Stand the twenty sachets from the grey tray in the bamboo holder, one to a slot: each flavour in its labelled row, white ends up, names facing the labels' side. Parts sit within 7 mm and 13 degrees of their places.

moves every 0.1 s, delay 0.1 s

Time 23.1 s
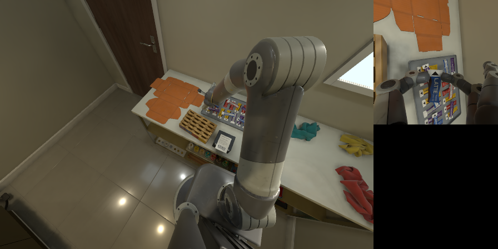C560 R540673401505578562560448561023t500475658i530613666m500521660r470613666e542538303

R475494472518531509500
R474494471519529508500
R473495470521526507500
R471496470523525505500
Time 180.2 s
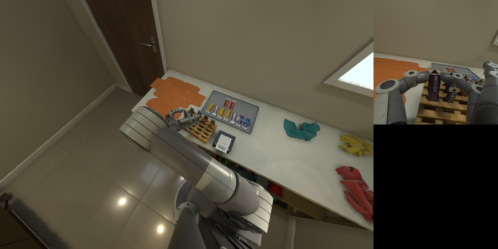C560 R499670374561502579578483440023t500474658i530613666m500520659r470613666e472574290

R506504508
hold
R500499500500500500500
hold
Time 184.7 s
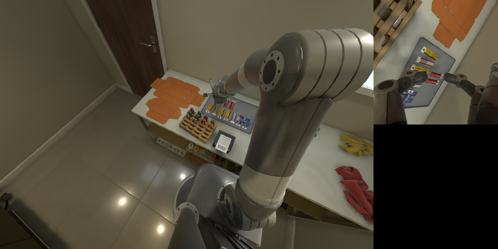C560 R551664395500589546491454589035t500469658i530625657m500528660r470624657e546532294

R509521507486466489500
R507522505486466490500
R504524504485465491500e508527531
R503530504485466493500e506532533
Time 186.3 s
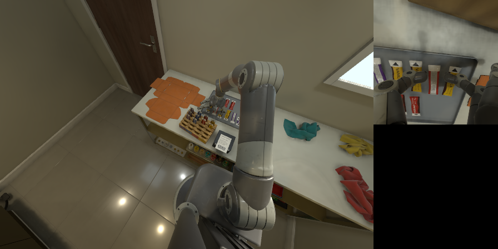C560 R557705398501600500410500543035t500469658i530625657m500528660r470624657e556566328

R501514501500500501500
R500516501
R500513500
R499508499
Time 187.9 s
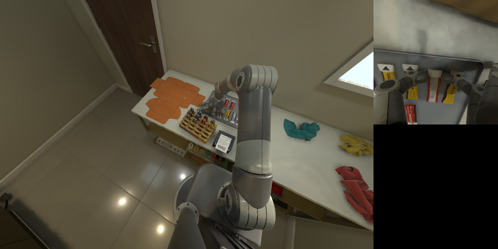C560 R556712399500600500410500543024t500474657i530622659m500521659r470623658e556571331

Ri500496503r500494505
Ri500495504r500493506
hold
Rt500502500i500496503m500498500r500495503
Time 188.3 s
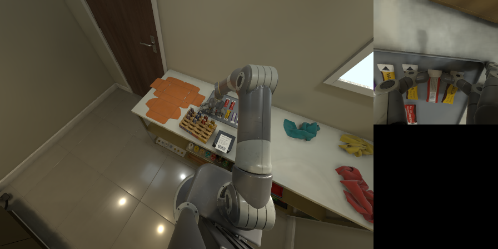C560 R556712399500600500410500543024t500474658i530616664m500520659r470616664e556571331

Rr500499501
Rr500499501
hold
Rt500502499i500498501r500501499
R500498499
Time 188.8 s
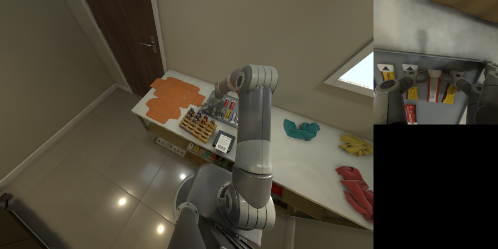C560 R556712399500600500410500543023t500474658i530614665m500520660r470614666e556571331

R500492500
R501480502500501501500m500498499r500499501
R501471504501504503500
R502470508501514510500
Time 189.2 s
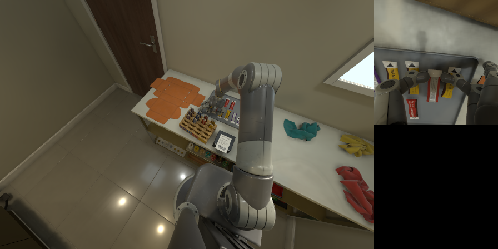C560 R556704400498600501411497545023t500474658i530613666m500521660r470615665e557566328

R503474511499524518500r500501499
R505478514498528523500
R504482516499528525500
R503486517499526526500r500499500
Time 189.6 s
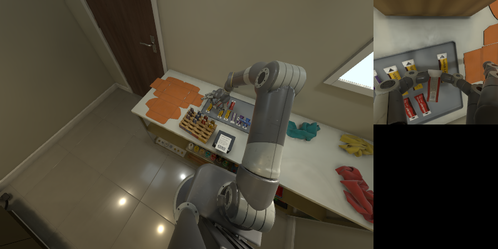C560 R557695405473596505435478572023t500474658i530613666m500521660r470615665e569565325

R504488518498525527500
R504490519498525528500r500498501
R503492519498524529500e541528495
R503494519498522530500e539533494
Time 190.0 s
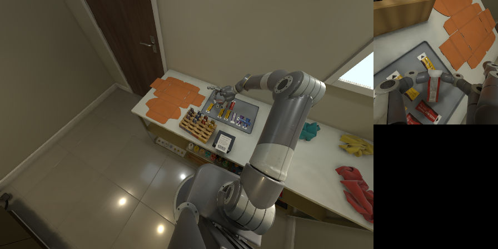C560 R557689414439576522485462591023t500474658i530613666m500521660r470614665e591575322

R503496520498522531500e539537493
R503497520498522531500
R502497519498521532500
R502498519499520532500
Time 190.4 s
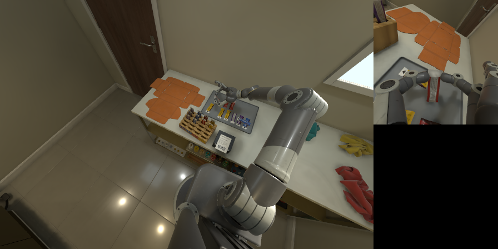C560 R558686424421544543532469590023t500474658i530613666m500521660r470613665e606592319

R501499519499520532500
R500500521499519532500
R500502523499518530500
R501508520500513521500
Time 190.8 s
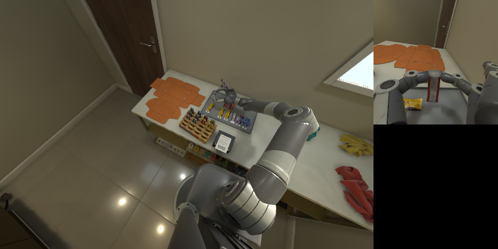C560 R558685434424508564564494577023t500474658i530613666m500521660r470613666e615614315

R501513515501508511500
R501514508
R501513501
R504509496
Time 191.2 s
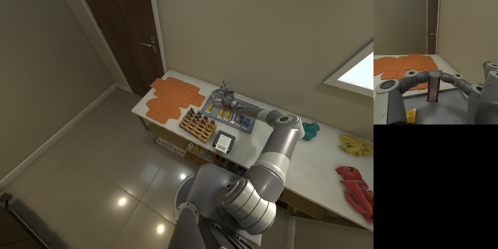C560 R559690438428500569569500572023t500474658i530613666m500520660r470613666e613624316

R507507492499501499500
R511507489497500496500
R514508487494500492500
R514510487491500488500
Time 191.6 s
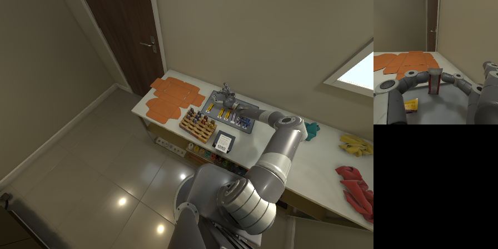C560 R563693434428505570570499572024t500474658i530613666m500521660r470613666e615623314

R512511488488500484500
R510511490484500480500
R508512491481501476500
R506512493480501474500
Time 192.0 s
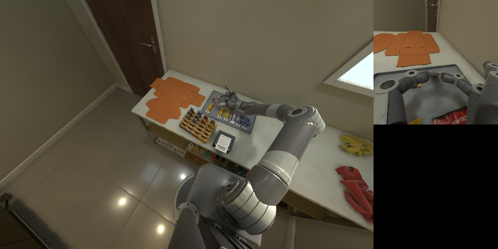C560 R568699429434537566570496572024t500474658i530613666m500521660r470613666e615605314

R505511495479501474500
R504509497479501475500e437455525
R503507498480502478500t500502500m500498500e437470523
R502507499481502479500i500512491m500501501r500511491e436482522
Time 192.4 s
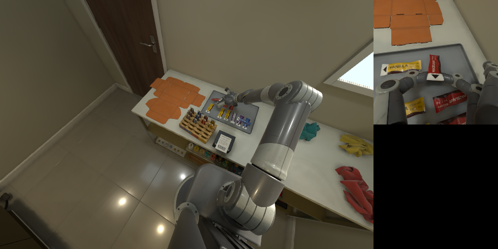C560 R572705425459579546569494572020t500476657i530613666m500519659r470613666e589579325

R501508499482501480500i500511492m500499500r500510492e435493522
R500509500481501479500i500509493m500501501r500509493e436504521
R500509500480502478500t500501500i500502498m500498500r500502498e437516521
R500507499482502480500i500498502r500496504
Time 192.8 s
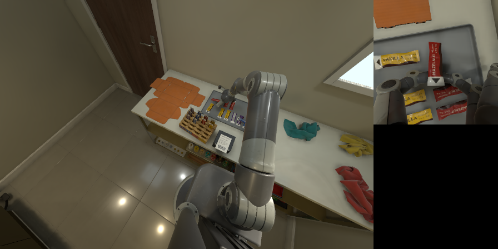C560 R573709424486597522569494572019t500477658i530624658m500519660r470624657e563581335

R499503499484501483500t500502500i500496503r500494505
R499500500490501488500r500494505
Rm500501500
Ri500498502r500499501
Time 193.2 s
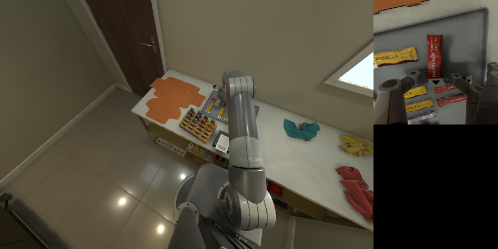C560 R574710424503600507569493572016t500478658i530619661m500517660r470618663e551588338

Ri500499501r500501499
Ri500499500m500501500r500502499
Ri500502498r500502498
R501500498m500501500r500502499
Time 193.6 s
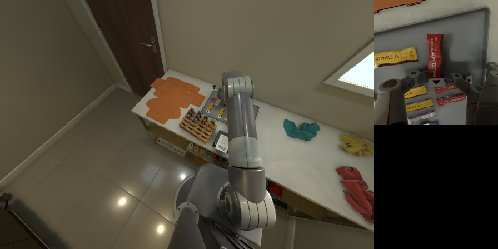C560 R574710424503600507569493572017t500478658i530618662m500518660r470620662e550588338

R505500495t500497500i500503498m500504500r500503497
R509496491499500499500t500493500i500504497m500507500r500505496
R514489487498500498500t500492500i500504497m500508500
R513484488495500494500m500506500r500505496
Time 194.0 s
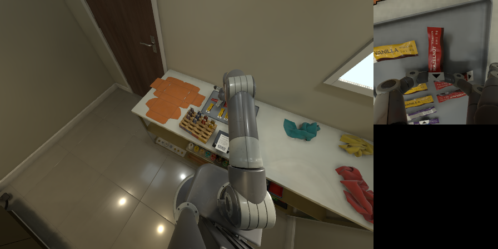C560 R576709421504600506569493572026t500474658i530623658m500523660r470620661e550586338

R505483495488500487500r500504496
R497484502483499483500
R494486504482491484500
R496488503483481490500
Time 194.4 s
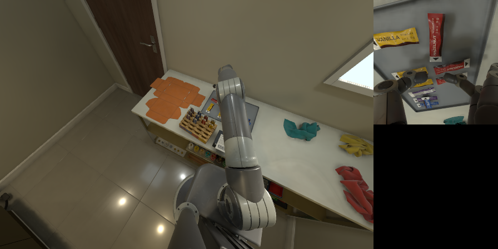C560 R579701419523597488566494575034t500470657i530624658m500528660r470624657e544591339

R497490501483472497500
R498492501483466502500
R498493501483465505500
R498494501483465507500
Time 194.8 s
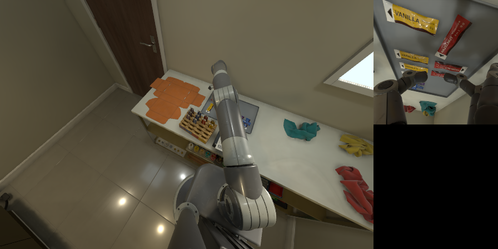C560 R578697419533592477526514595034t500470658i530624658m500528660r470625657e542603341

R498494502484465508500
R498494502486466509500
R497494501487467511500
R496495502487466512500
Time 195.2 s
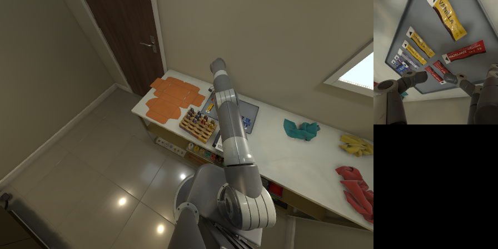C560 R576693420533591475465537586034t500470658i530624658m500528660r470625657e545608342

R495498503488466512500
R495501503490466513500
R497502502492466514500
R498504502493466514500
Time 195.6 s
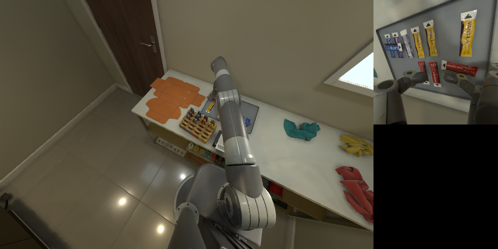C560 R574694422528593477420536549034t500470658i530624658m500528660r470625657e548607342

R498506502494465514500
R499506501495465515500
R499505500498466515500
R500506500500466515500
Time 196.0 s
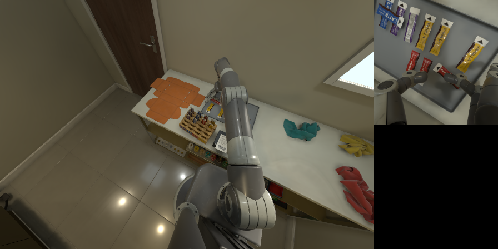C560 R574696422519596481402520503034t500470658i530624658m500528660r470625657e551602341

R500506500502464515500
R501506500503464516500
R501507500504464514500
R501510500505467512500
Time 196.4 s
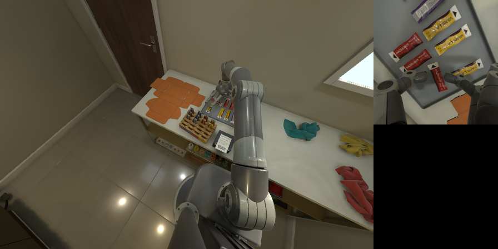C560 R573700423502600492417497444034t500470658i530624658m500528660r470625657e563592338

R500514500504479508500
R500517500502491504500
R499512500501497501500
hold
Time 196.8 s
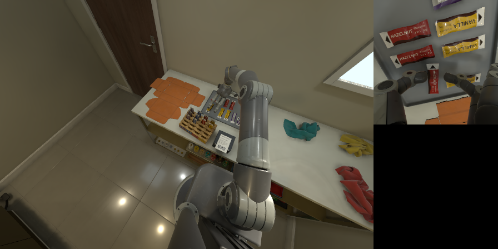C560 R573706423496600495431494428034t500470658i530624658m500528660r470625657e568593337

hold
hold
R501501500
hold
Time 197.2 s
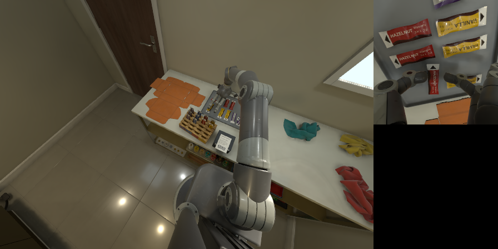C560 R573706423496600495431494428034t500470658i530624658m500528660r470625657e568593337

hold
hold
R502506500500498500500
R504513500500496501500
R503516499500497501500
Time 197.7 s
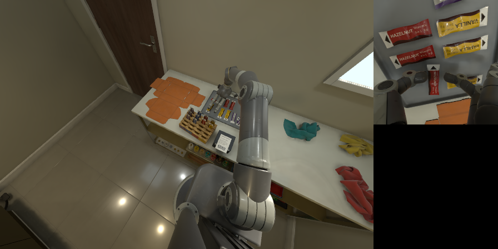C560 R574708423496600495432494427034t500470658i530624658m500528660r470625657e569596338

R501513500500498500500
R500507500
R500502500
Rt500499501
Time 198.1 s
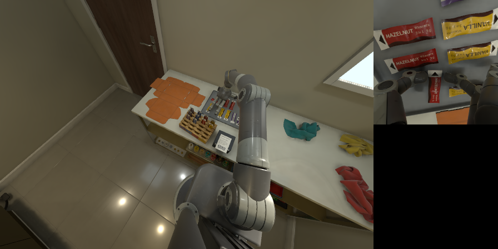C560 R574712423496600495434494425034t500470657i530624658m500528660r470625657e569598338

hold
Rt500505501m500496500
Rt500505501m500495500
Rm500495500
Rm500495500
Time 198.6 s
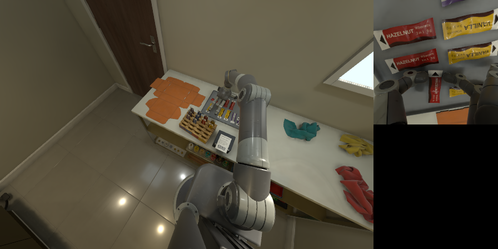C560 R575712423496600496434494425028t500473657i530624658m500524660r470625657e569598338

Rt500503500m500495500
Rm500495500
Rt500499500m500499499
Rt500500499i500498501m500498498r500496504
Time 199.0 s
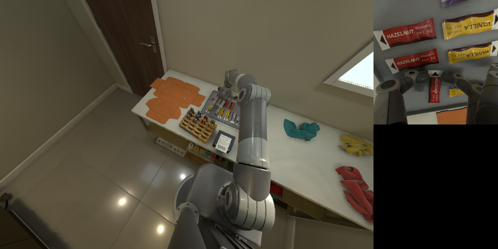C560 R575712423496600495434494425023t500474658i530624658m500521661r470625657e569598338

Ri500497503r500494505
Ri500497503r500493506
Rt500500501
Ri500499500r500495504
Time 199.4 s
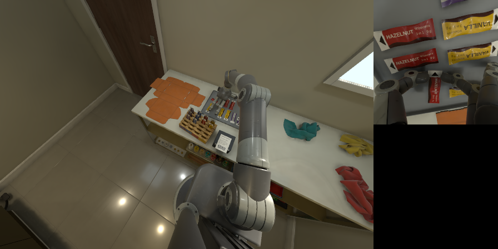C560 R574712423496600495434494425023t500474657i530619662m500521659r470619661e569598338

hold
R500500500i500498502m500499500
R500496500i500496503
R500490500
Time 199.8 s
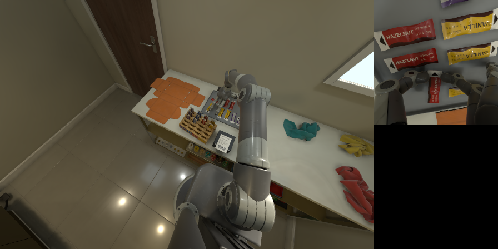C560 R574712423496600495435493425023t500474657i530618663m500520659r470617663e569598338

R499479499t500502500i500498501m500498500
R497469496501500499500i500499501r500499501
R494457492503496496500r500499501e499455487
R491449489505491492500t500502499m500497499e494442480
